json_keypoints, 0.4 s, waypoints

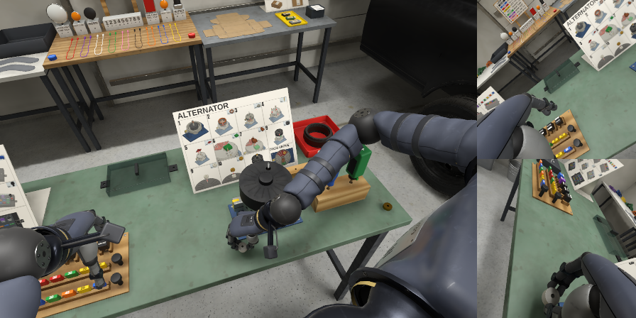R 415 107 64, 0 0 -100, 76 65 0, 16, tips 15 32 124, 24 64 126, 7 61 125, -10 41 57, -21 40 52. L 460 400 321, 0 0 -100, -94 34 0, 96, tips 15 12 123, 24 -106 124, 6 -106 125, -10 -40 66, -22 -39 59. Base. Camera 101 313 804, 58 -39 -71, -59 -81 -4
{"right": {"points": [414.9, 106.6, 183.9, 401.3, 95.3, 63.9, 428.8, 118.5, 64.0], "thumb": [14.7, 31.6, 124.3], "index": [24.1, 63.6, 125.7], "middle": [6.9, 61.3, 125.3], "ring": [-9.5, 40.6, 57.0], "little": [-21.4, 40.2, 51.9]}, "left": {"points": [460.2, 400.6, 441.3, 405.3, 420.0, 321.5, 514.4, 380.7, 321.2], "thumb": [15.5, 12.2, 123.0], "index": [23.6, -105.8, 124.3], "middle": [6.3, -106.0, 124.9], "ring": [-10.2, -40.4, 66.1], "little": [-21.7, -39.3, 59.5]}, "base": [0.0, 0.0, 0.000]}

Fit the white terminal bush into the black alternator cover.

{"right": {"points": [421.3, 96.8, 282.2, 413.2, 90.2, 162.2, 429.2, 103.7, 162.2], "thumb": [17.7, 56.0, 115.3], "index": [21.3, 48.6, 120.7], "middle": [6.2, 51.1, 121.1], "ring": [-9.9, 43.2, 55.6], "little": [-21.3, 40.8, 51.2]}, "left": {"points": [460.1, 400.4, 441.6, 405.2, 419.8, 321.7, 514.3, 380.5, 321.5], "thumb": [15.7, 11.4, 123.4], "index": [23.5, -105.6, 123.9], "middle": [6.2, -106.9, 124.7], "ring": [-10.3, -40.4, 65.4], "little": [-20.8, -38.2, 57.7]}, "base": [0.1, 0.0, 0.000]}
